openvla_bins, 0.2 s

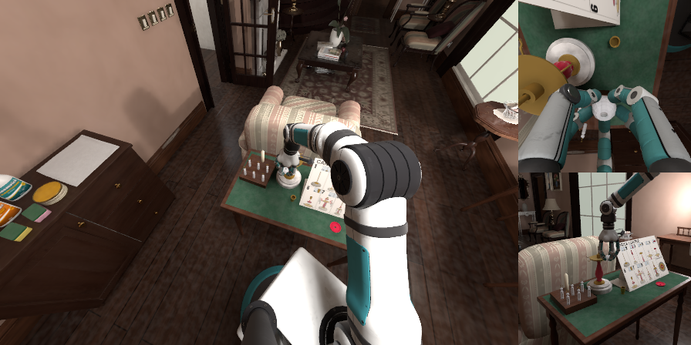R 133 -12 865, -1 55 83, -97 19 -14, 29, tips 0 -22 147, 20 -6 147, 13 18 147, -14 19 147, -22 -8 146. Base. Camera 1705, 0 -56 -83

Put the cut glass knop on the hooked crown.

137 96 117 128 128 128 23 128 128 128 128 128 128 128 128 128 128 128 128 128 128 128 128 128 128
